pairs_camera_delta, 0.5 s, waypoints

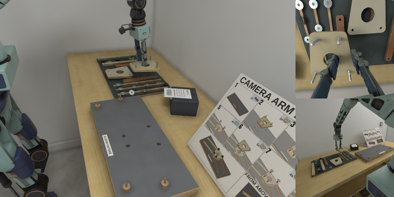R -31 -196 1094, 6 80 60, -54 -48 69, 36. Base. Camera 541, 5 -84 -53

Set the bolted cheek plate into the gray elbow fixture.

position x=+5 y=+105 z=-166 rotation rx=-0.3 ry=+0.0 rz=+0.1 grip=-8 | base forward=+0 left=+0 turn_left=+0.0
